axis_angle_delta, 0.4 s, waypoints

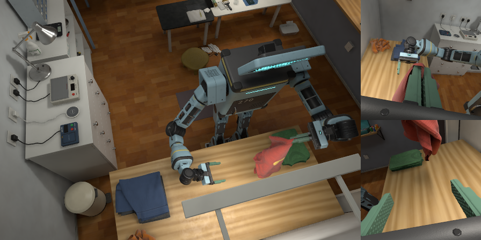R 434 -302 1050, 3 94 -34, 100 -3 1, 90. L 446 -27 1412, -15 -91 -38, -99 16 -1, 2. Base. Camera 705 -596 2414, -42 10 -90, 24 97 -1

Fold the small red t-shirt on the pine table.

right position: -1.5 0.4 -4.4; rotation: -0.51 0.28 0.82 0.1
left position: -1.3 0.4 -2.1; rotation: 0.12 0.00 -0.99 11.2; gripper: 0.0
base: 0.0 0.0 0.0
